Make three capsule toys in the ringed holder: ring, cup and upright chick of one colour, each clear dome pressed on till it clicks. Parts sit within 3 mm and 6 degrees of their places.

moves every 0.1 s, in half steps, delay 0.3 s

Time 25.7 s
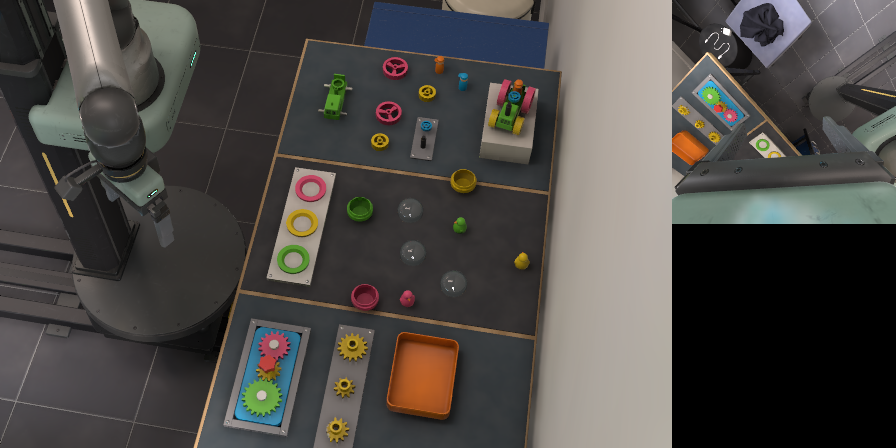C558 R416818451499600497428501569110e394726534

hold
B495500500
B482500500
B468500500
B463500500
B470500500
B486500500
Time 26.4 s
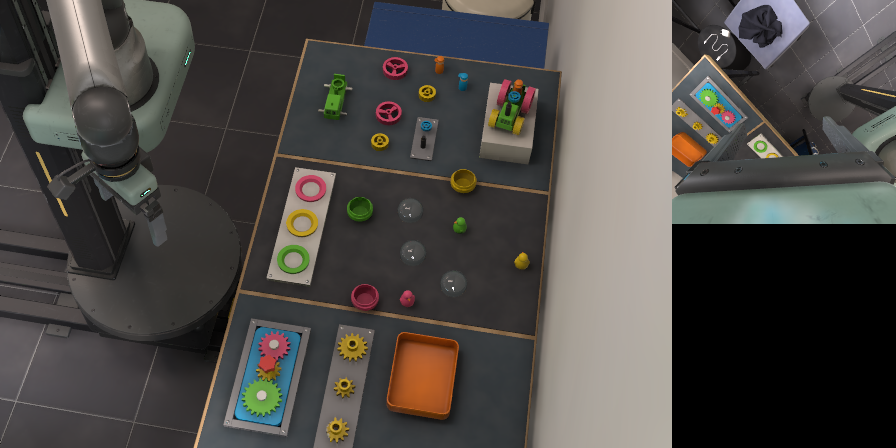C558 R409818453499600497428501569110e387726535

hold
hold
hold
hold
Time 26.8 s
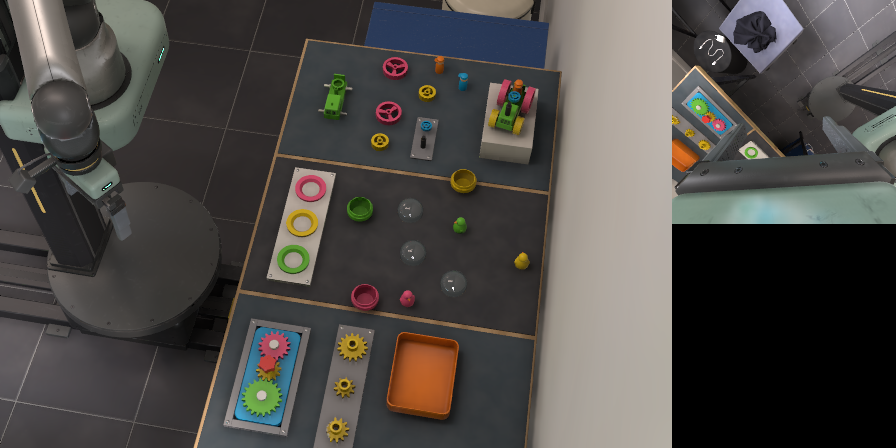C558 R401818454499600497428502569110e379726537

hold
hold
R501504494496496502500
R504512481491490507500
R508518467485482512500
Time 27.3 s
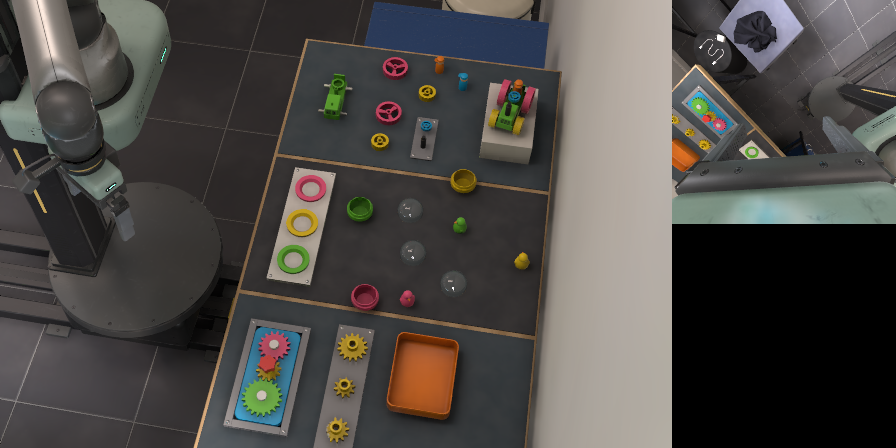C558 R402818454499600497428501569110e379726537

R515522454479474514500
R526526443472464517500
R543528435468454520500
R569526430464444518500
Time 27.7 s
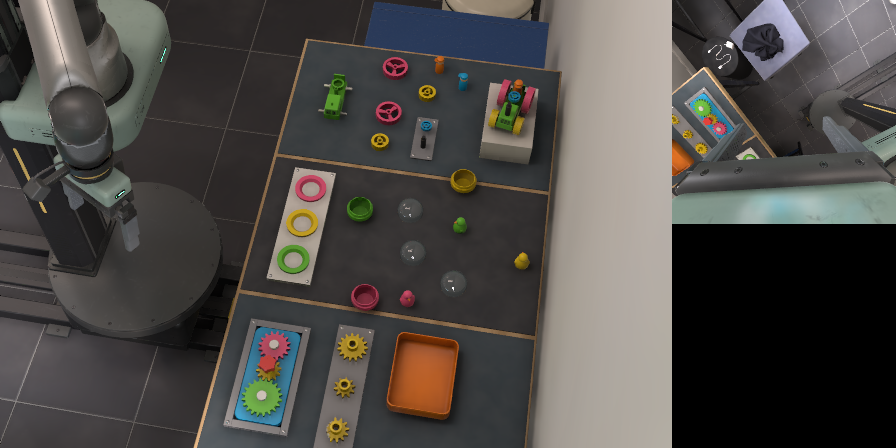C558 R404822447492599485419502559110e381727534

R597526433462434516500
R627528448461424512500e548516477
R655532469465416508500
R677536502468410506500
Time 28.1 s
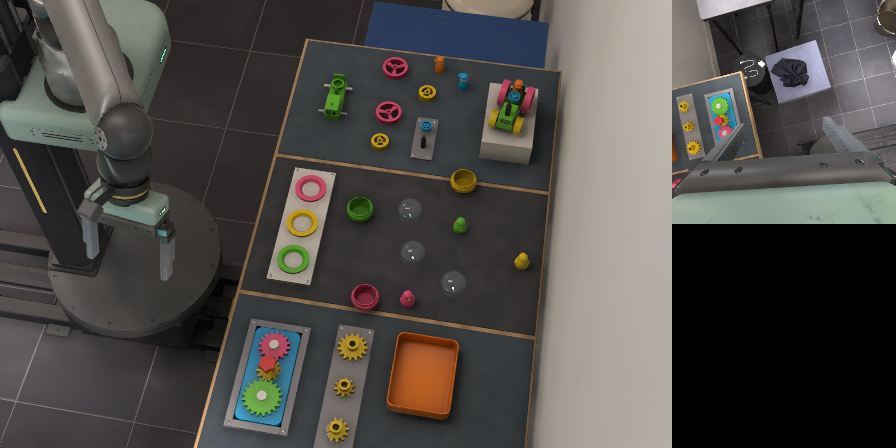C558 R418828433492590457402500520110e387729527

R690542539476404503500
R692550577484400500500
R677556609490402497500e557522492
R656558640498406498500e558522500
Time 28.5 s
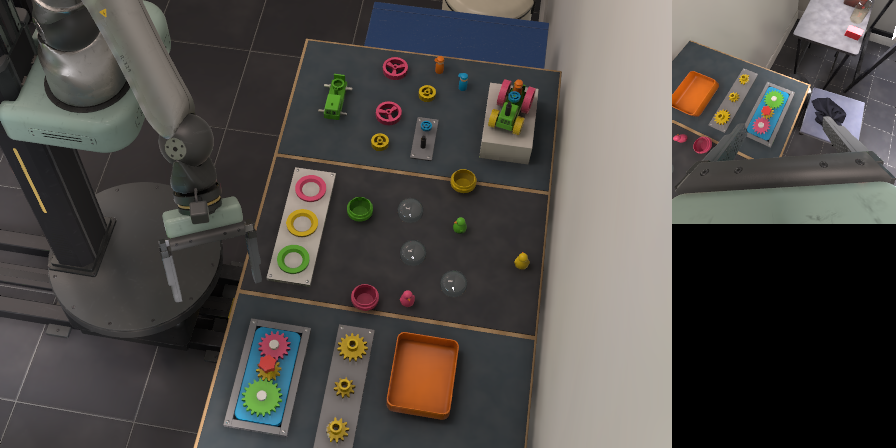C558 R456836433524578442412493454110e399734523

R624558653504412500500e553522502
R590558655508420499500e547520503
R563550646510432501500e541518504
R538542627510444503500e533516504
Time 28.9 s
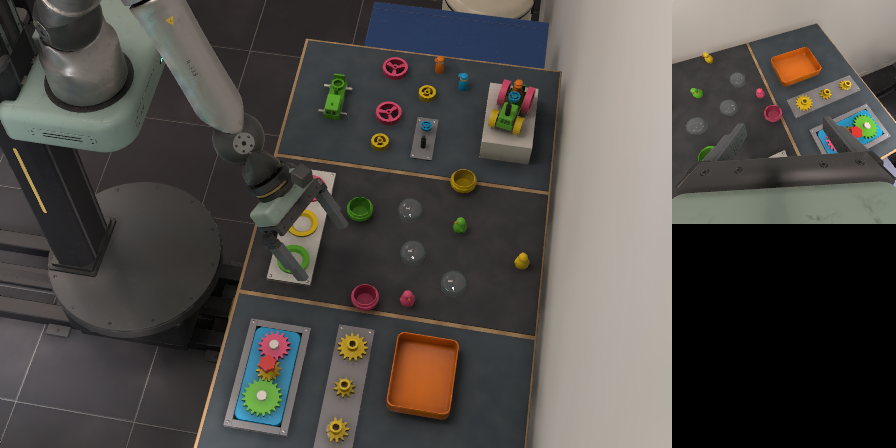C558 R490849461557576470463492408110e411738522

R519532599508456503500e525512505
R510522567506470501500e517508504
R504510534504486500500
R499502510
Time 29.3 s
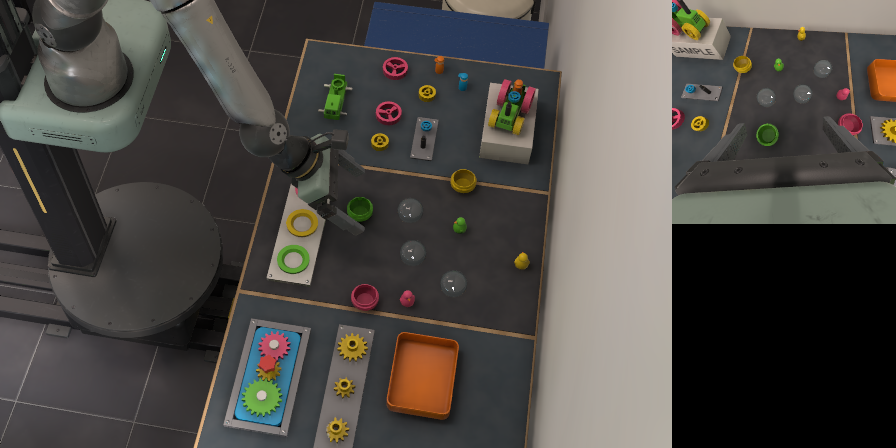C558 R499859489562578502506498400110e419742523

hold
R500500500
hold
hold
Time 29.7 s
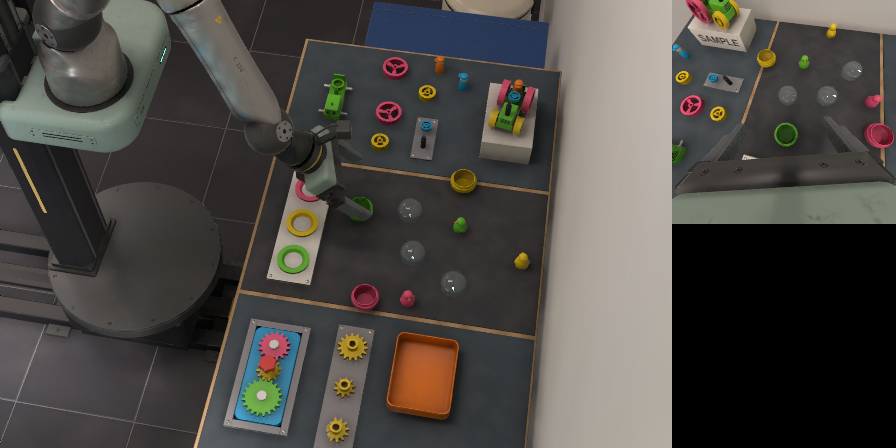C558 R500860493562578507512500401110e420742523

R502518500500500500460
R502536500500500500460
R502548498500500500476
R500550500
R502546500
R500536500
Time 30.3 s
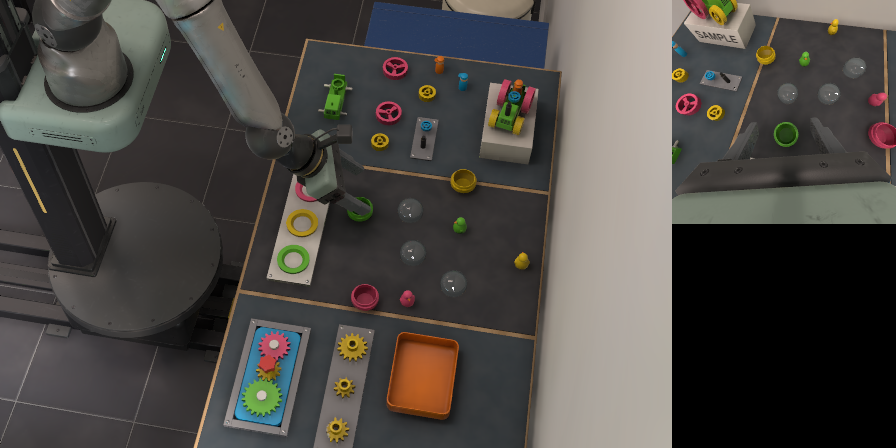C558 R500865493562578507512500401070e423746520

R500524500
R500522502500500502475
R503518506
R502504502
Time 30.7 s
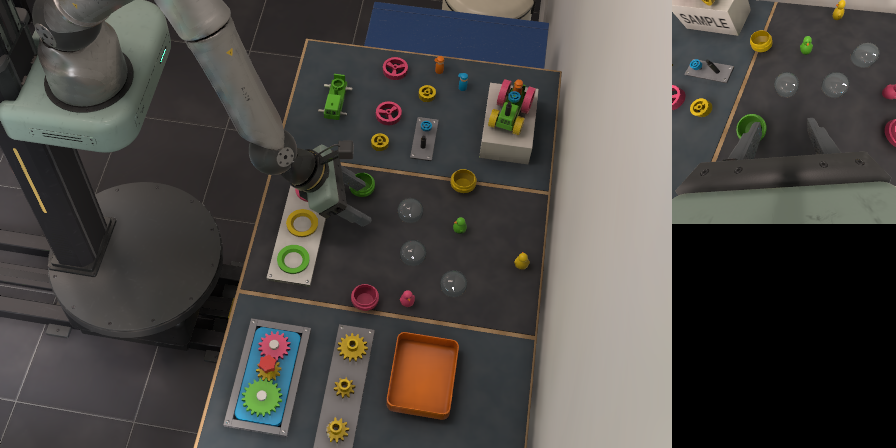C558 R500873493562578507512500401065e427750517

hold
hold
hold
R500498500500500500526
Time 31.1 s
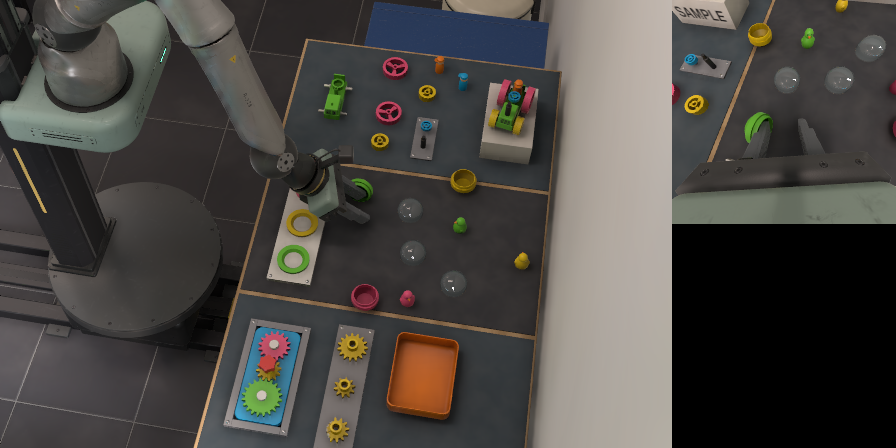C558 R500876493562578507512500401040e428752516

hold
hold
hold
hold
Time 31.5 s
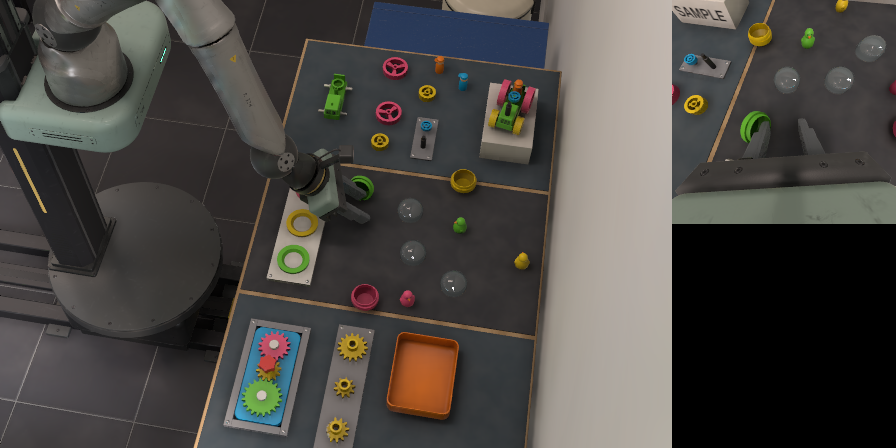C558 R500876493562578507512500401063e428751517

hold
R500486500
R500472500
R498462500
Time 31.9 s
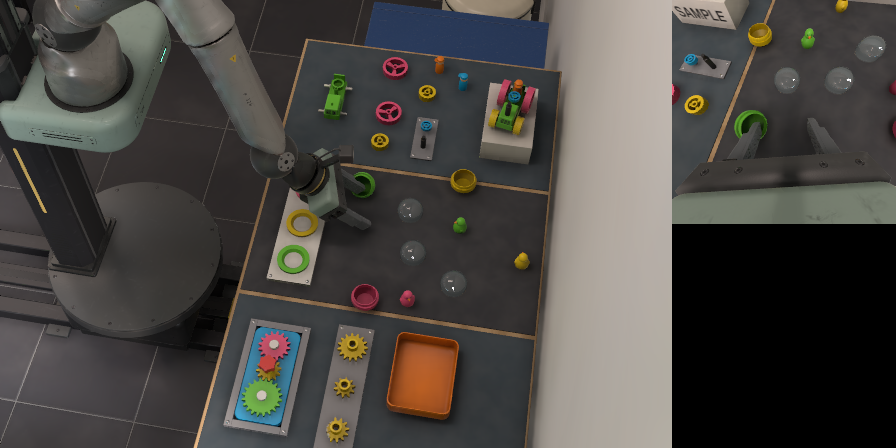C558 R500876493562578507512500401066e428751517

R500460498
R500474500
R500492500
hold
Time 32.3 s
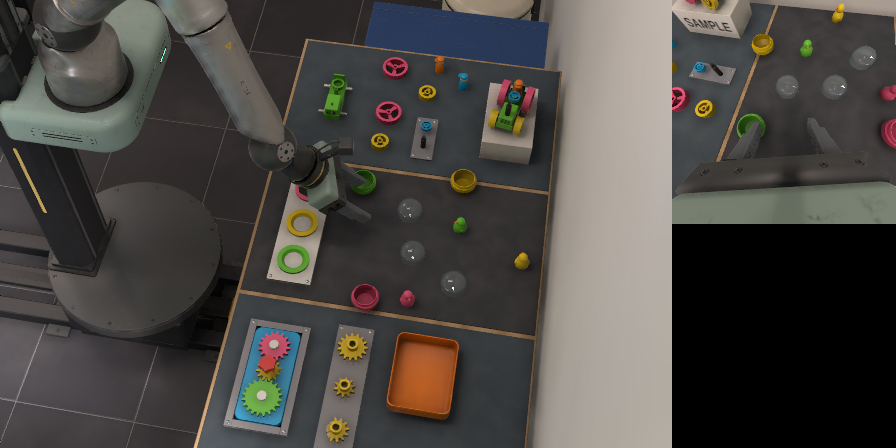C558 R500868493562578507512500401066e424747519

hold
hold
R501490508
R502482520
R504484540
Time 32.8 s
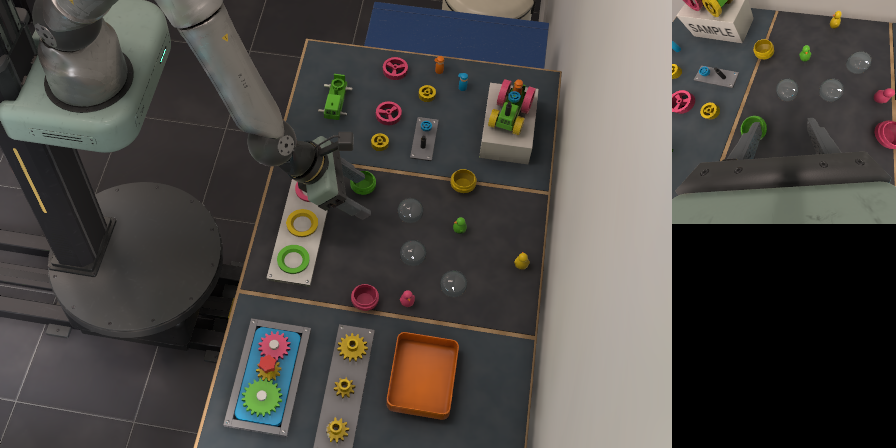C558 R500867493562578507512500401066e423746520

R506494556
R506502556
R505512542
R503516524
